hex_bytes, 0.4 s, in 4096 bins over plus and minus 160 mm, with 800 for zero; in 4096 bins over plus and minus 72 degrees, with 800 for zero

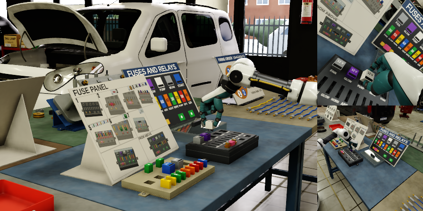R 191 354 1518, 0 100 -1, -83 0 55, 11, tips 15 30 124, 16 67 125, 6 45 63, -10 42 56, -22 42 51. Base. Camera 457, 0 19 98, 100 -1 0

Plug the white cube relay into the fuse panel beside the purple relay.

78E80E8F6800800800FFF8008008008008008008008008008058147F2800800800800800800
